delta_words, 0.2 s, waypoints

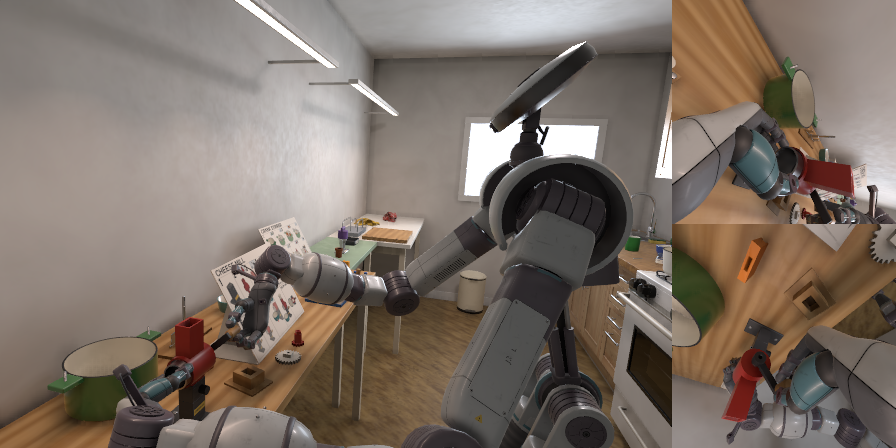R -225 421 903, -26 -3 -97, 18 98 -8, 11, tips 21 37 154, 30 67 155, 5 70 154. L -317 469 771, 24 -2 97, 79 -58 -21, 47, tips 23 -21 153, 30 -89 154, 6 -88 154. Base. Camera 1453, 1 17 99, 100 -4 0

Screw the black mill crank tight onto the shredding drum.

R up 1 away 1 tipaway 0 open 1t500499500i500501500m501501500 L away 1 tipaway 0 close 15t499467493i499520495m501509498 B500500500
